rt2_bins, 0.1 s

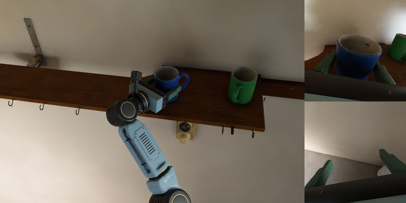R 444 -249 1263, 69 30 -66, 41 -91 1, 110. L 602 404 1790, 87 -46 -14, -47 -88 -3, 78. Camera -138 274 2421, 71 17 -69, 21 -98 -4

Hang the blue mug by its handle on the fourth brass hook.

0 128 128 128 128 128 128 0 126 127 130 128 128 128 97
